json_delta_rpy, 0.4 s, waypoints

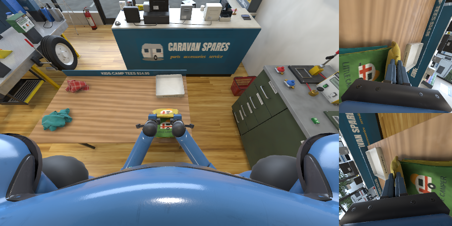R 481 -51 152, 74 0 -68, -68 0 -74, 8. L 482 106 152, 73 0 -68, 68 0 73, 7. Base. Head 0 60. Camera 97 0 870, 50 0 -87, 0 -100 0

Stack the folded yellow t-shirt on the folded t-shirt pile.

{"right": {"position": {"x": -52.6, "y": -1.3, "z": -45.6}, "rotation": {"roll": -0.5, "pitch": -2.0, "yaw": 0.9}}, "left": {"position": {"x": -56.1, "y": -1.8, "z": -46.1}, "rotation": {"roll": -0.4, "pitch": -2.2, "yaw": 0.3}, "grip": 0.07}, "base": {"forward": 0.0, "left": -0.2, "turn_left": 0.0}, "head": {"pan": 0.1, "tilt": 0.0}}
